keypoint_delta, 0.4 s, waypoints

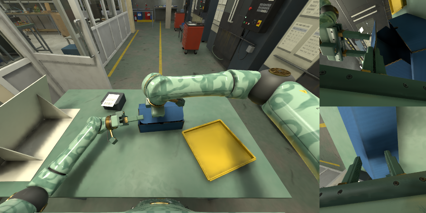R -14 371 341, -4 89 45, 8 45 -89, 52. L -89 404 316, 98 -6 18, -5 83 56, 2. Base. Head 0 46. Camera 551, 0 72 69, 100 0 0

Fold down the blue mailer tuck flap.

R500506503500500501500500501 L500500500500504502500496496 B500500500 E501500
